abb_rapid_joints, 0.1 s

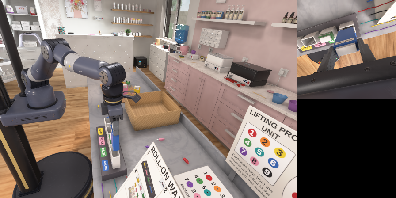R joints 56 61 27 0 92 -56, 420 -532 243, 0 1 -100, -1 -100 -1, 49. Torso joints 581. Base. Camera 342 -1032 645, 35 81 -47, 93 -36 7
MoveAbsJ [56.1,61.4,26.8,0.3,92.0,-55.5], vmax, fine, tool0;
g_MoveTo 49.2;
Set_torso [580.6];
Set_base [0.0,0.0,0.0];

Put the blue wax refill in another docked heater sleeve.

MoveAbsJ [56.4,61.2,30.1,0.4,88.5,-55.4], vmax, fine, tool0;
g_MoveTo 38.2;
Set_base [0.0,0.2,0.0];
